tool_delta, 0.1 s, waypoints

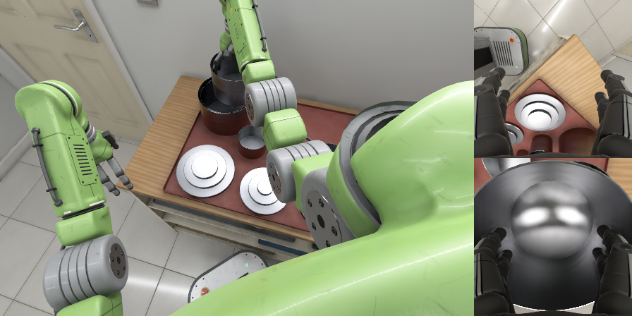R -3 514 627, 0 100 -1, -96 1 27, 126, tips 18 -72 146, 18 69 148, -18 69 148, -18 -72 147. L -345 560 289, 0 100 0, -50 0 87, 126, tips 18 74 147, 18 -74 147, -18 -74 147, -18 74 147. Base. Head -30 60. Camera 740, 0 87 50, 100 0 0

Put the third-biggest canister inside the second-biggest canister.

R507532500499500499501t500488495i500515494m500514494r500487494 L501500500500500500500 B500500500
